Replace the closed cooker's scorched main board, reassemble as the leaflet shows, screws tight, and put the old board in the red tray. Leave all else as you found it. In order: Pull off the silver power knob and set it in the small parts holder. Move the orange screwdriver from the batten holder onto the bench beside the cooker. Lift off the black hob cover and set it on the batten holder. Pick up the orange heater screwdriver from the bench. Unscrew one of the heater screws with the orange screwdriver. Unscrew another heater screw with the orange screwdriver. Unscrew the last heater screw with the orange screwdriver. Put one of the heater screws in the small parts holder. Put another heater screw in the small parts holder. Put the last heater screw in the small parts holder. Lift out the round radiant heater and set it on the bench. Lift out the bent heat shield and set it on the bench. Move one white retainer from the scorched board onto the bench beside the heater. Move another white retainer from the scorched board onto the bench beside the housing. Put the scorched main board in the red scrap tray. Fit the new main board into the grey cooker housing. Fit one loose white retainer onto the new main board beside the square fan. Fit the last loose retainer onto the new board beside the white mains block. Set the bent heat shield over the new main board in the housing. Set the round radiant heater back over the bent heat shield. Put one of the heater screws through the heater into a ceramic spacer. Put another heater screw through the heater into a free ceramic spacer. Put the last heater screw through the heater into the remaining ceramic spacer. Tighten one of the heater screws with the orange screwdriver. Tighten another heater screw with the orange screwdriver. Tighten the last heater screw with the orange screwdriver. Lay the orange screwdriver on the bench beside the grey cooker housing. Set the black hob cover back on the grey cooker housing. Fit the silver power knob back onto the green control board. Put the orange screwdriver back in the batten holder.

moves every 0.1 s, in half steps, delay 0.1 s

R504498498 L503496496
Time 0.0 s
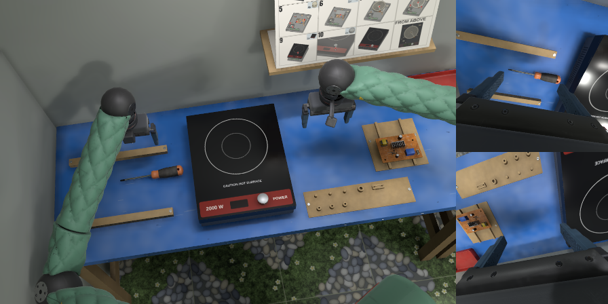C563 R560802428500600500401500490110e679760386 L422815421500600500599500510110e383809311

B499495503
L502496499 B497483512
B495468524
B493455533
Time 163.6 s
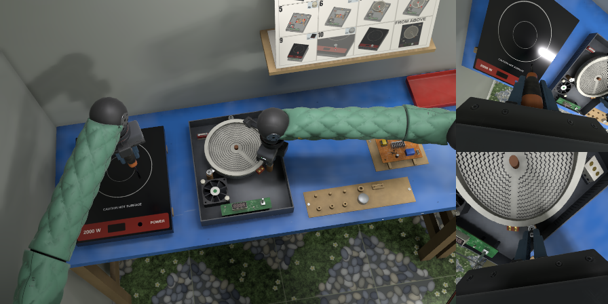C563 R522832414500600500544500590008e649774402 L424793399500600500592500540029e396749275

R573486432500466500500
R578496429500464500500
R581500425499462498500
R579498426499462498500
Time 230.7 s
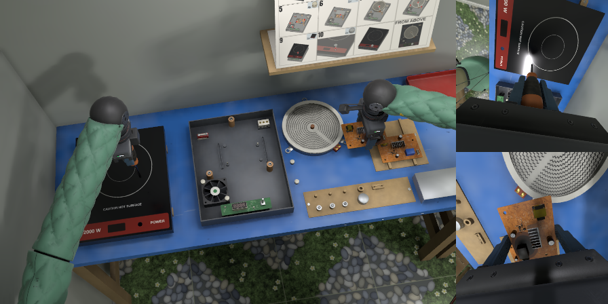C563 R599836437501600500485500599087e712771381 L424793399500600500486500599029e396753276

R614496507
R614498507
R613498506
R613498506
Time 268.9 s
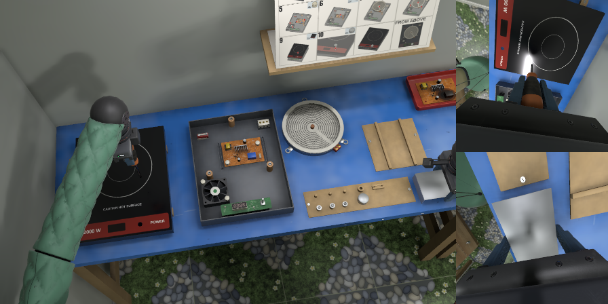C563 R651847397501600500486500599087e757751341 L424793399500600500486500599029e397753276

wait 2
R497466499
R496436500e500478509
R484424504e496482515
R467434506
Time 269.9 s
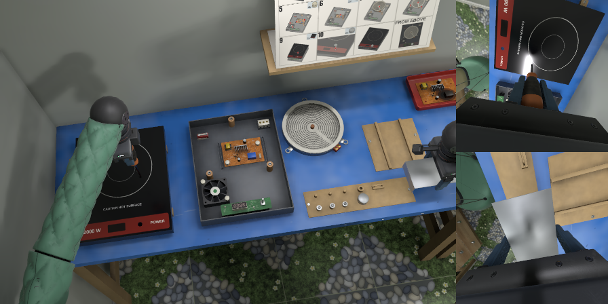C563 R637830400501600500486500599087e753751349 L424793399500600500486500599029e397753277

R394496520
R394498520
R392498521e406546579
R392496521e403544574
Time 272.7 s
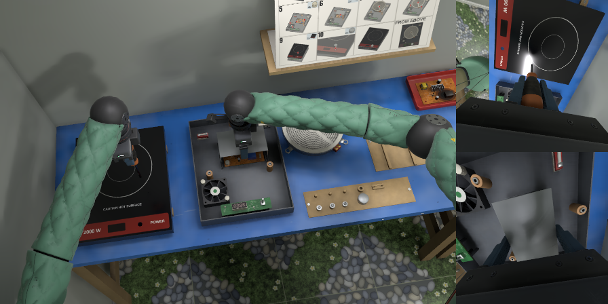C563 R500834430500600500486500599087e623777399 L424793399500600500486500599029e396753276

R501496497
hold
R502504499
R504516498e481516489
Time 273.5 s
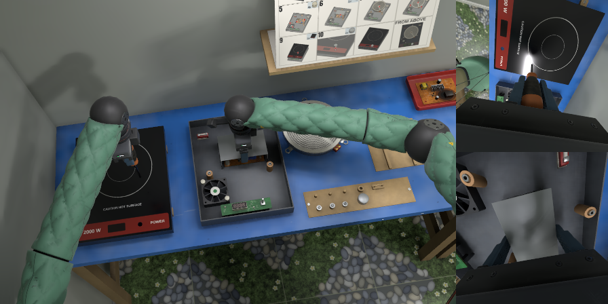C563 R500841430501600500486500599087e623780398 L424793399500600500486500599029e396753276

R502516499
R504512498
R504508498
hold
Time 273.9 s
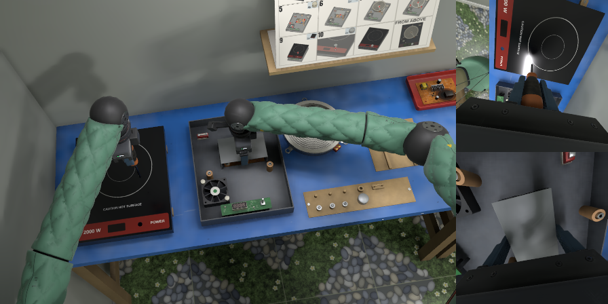C563 R500845430500600500486500599087e623782397 L424793399500600500486500599029e396753276

hold
hold
R502498499500500500519
hold
hold
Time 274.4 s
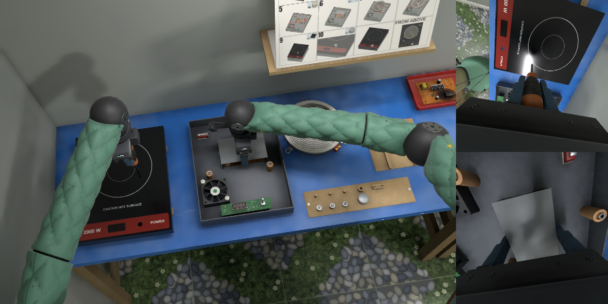C563 R500845430500600500486500599099e623782397 L424793399500600500486500599029e397753276

hold
R503478496
R504450496500498500500
R519436488500496500460
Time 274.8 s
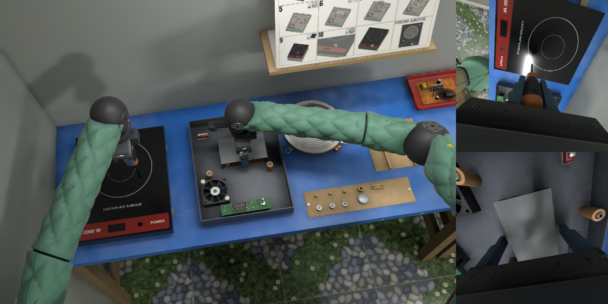C563 R500843430500600500486500599106e623781397 L424793399500600500486500599029e396753276

R545448475500490500460
R570468467500484500460
R588484466500480500460e575508502
R598494477498476501476
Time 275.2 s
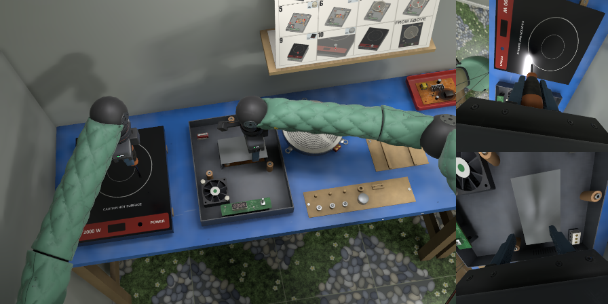C563 R510834424500600501477499597066e633778400 L424793399500600500486500599029e397753276

R606500496497474499500
R609500512499474498500
R612500517499474498500
R613498519498474501500
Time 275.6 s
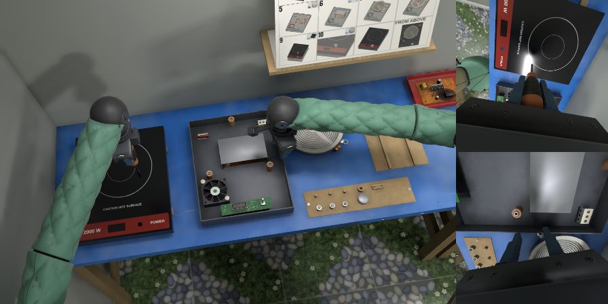C563 R532834424500600501460499591044e654777400 L424793399500600500486500599029e396753276

R609496521498476501500
R612496522500476500500
R612498522500474500500
R607500520499474498500
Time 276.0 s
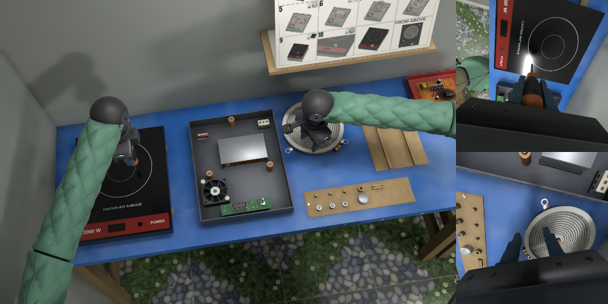C563 R555834429500600501444499583044e675773398 L424793399500600500486500599029e396753276

R605502521499476498500
R583512514500480500500
R551526508500488500500
R521526503
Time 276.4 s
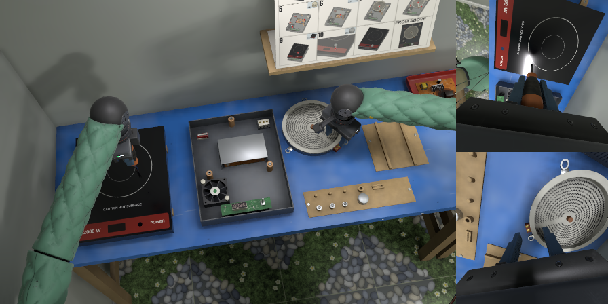C563 R574836433500600501431500572044e693769393 L424793399500600500486500599029e396753276

hold
hold
hold
hold
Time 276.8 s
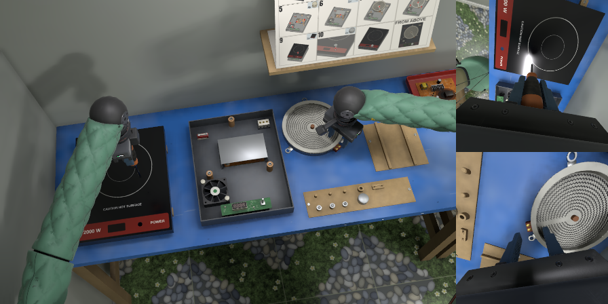C563 R575839433500600500430500572044e694770392 L424793399500600500486500599029e396753276

hold
hold
R504498500
hold
hold
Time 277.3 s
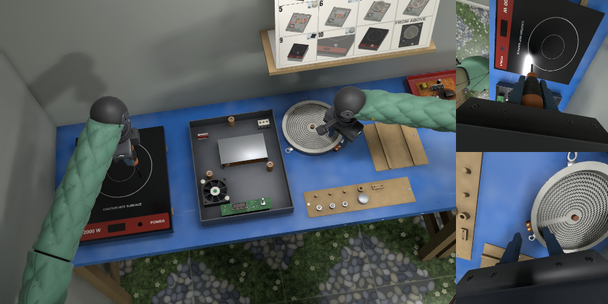C563 R575839433500600500431500572044e695770392 L424793399500600500486500599029e396753276

hold
R501516497
R501532497
R503540496
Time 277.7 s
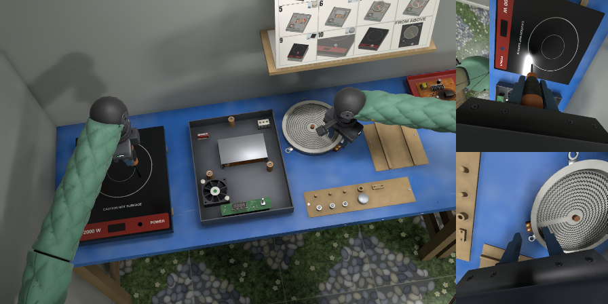C563 R575841433500600500431500572044e695770392 L424793399500600500486500599029e396753276

R504532498
R504524498
R502516499
R501508497
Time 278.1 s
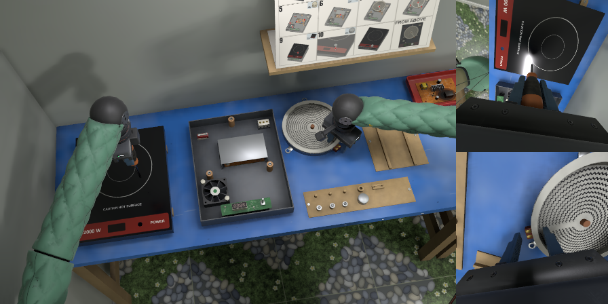C563 R576848433500600500431500572044e694773391 L424793399500600500486500599029e396753276

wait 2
R502498499500500500460
R502498499500500500460
R502498499500500500460
hold
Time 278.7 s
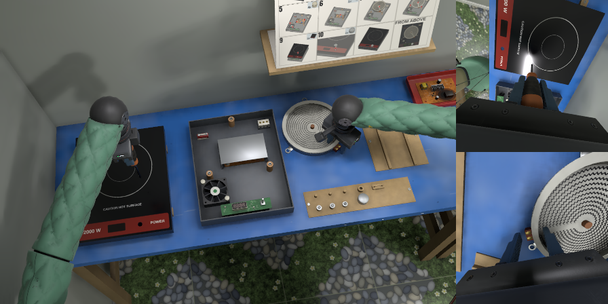C563 R576849433500600500431500572044e693774391 L424793399500600500486500599029e396753276

hold
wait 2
R502498499500500500466
hold
hold
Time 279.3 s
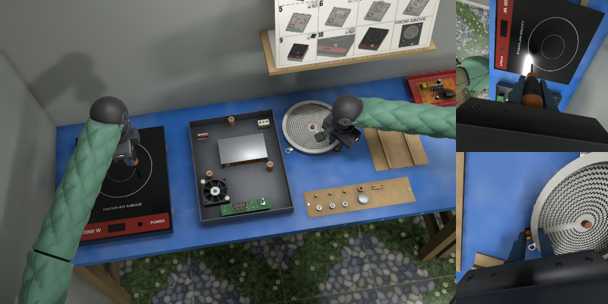C563 R575849433501600500431500572025e693774391 L424793399500600500486500599029e396753276

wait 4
R502496499501500502500
R502494499502500504500
R502490499
R502482499504500504500
R502468499
R502458499
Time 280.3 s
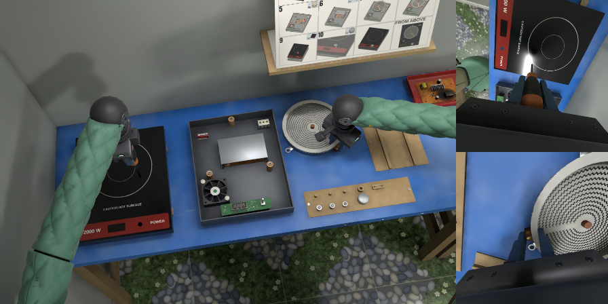C563 R575848433500600501431499572025e694773391 L424793399500600500486500599029e396753276

R502450499
R499446498
R495448498
R489456496
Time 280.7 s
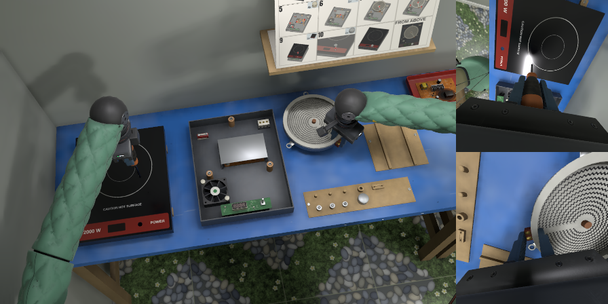C563 R576839433499600501431499572025e695770391 L424793399500600500486500599029e396753276

R479464490
R462470483
R435478474
R413488466
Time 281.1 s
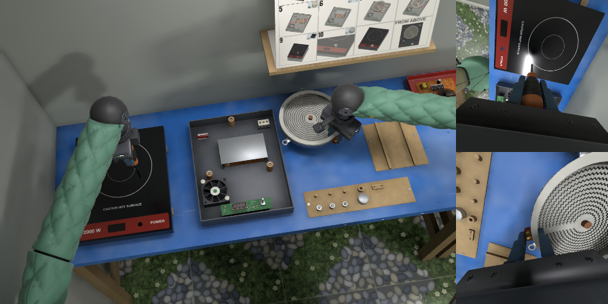C563 R571832431499600501431499572025e692768394 L424793399500600500486500599029e396753276

R401494460
R396494458
R399494459504498504500
R404494461
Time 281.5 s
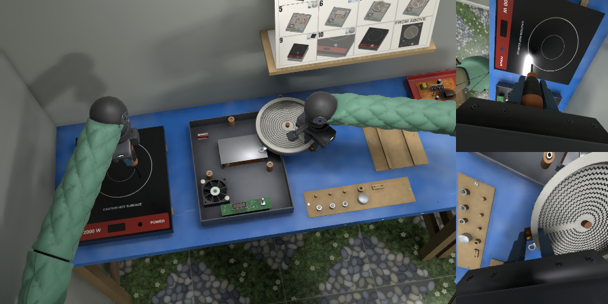C563 R551831424500600501431499572025e675771398 L424793399500600500486500599029e396753276

R401494458
R401494460
R399494459
R408496464e398520498
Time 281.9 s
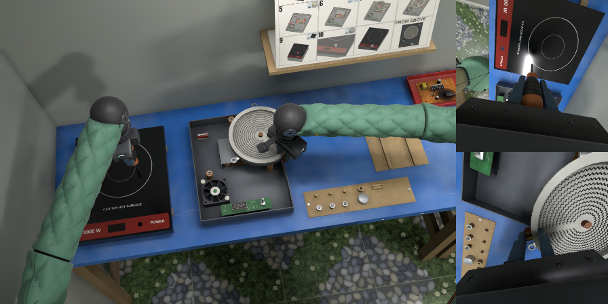C563 R529831416499600502430498572025e656774401 L424793399500600500486500599029e396753276

R427502470e416522493
R453510479e443516493
R481516489
R496514496
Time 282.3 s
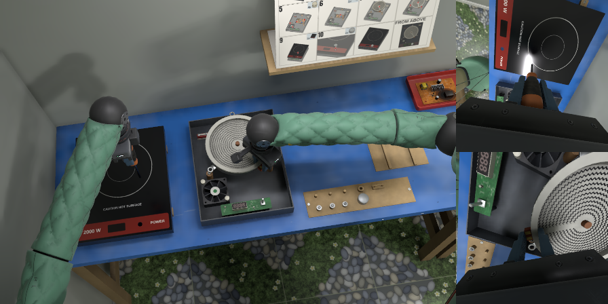C563 R513833410499600502430498572025e641777400 L424793399500600500486500599029e396753276

R503506501
hold
hold
R502494499
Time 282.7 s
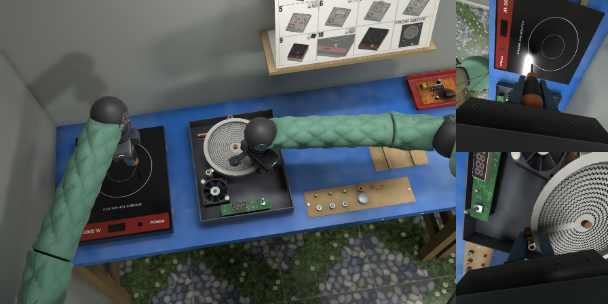C563 R513835409499600502430498572025e640778400 L424793399500600500486500599029e396753276

hold
hold
R503494501
R503494501501502502500
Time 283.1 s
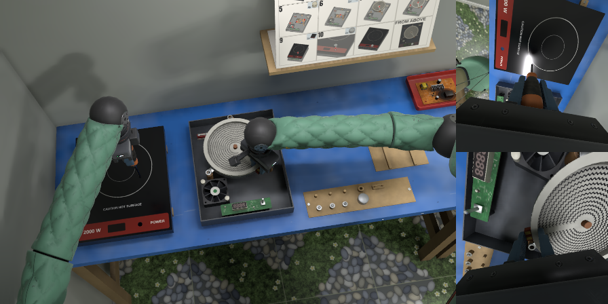C563 R512835409499600502430498572025e640778400 L424793399500600500486500599029e396753276

R503494501500502500500
R503494501
R503496501501500502500
R504498500501500502500
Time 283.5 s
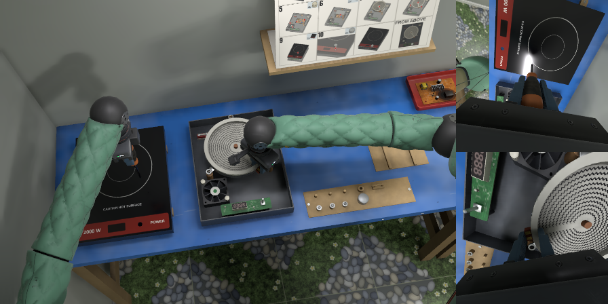C563 R513835410500600501431499572025e639778400 L424793399500600500486500599029e396753276

R504500498
R502502499501500502500
hold
R502502499500500500500
